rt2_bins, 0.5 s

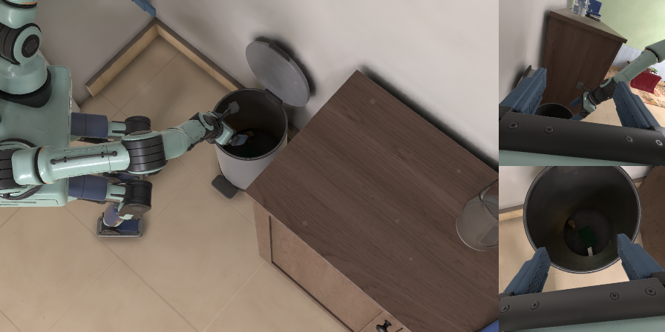R 423 70 437, 34 33 -88, 69 -72 0, 94. L 288 307 780, 67 -73 -7, -72 -68 14, 94. Camera 513 -705 2263, -2 34 -94, 100 -6 -4

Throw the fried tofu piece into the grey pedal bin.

0 101 101 178 122 134 145 0 128 128 128 128 128 128 0
